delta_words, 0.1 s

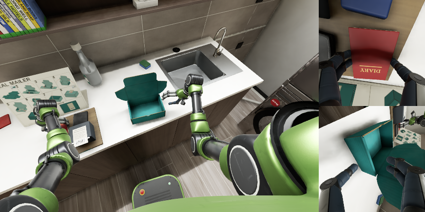R 53 730 524, -82 57 0, -57 -82 1, 66, tips 0 -42 146, 12 42 147, -12 41 147. L -657 806 360, -3 100 6, -88 1 -48, 85, tips 0 50 145, 12 -52 146, -12 -51 146. Base. Camera 1742, 0 84 55, 100 0 0

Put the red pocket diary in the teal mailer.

R right 0 close 1t500499500i500500500m500499500 L left 1 up 7 tipaway 0 close 15t500485499i500515500m500516500 B500500500
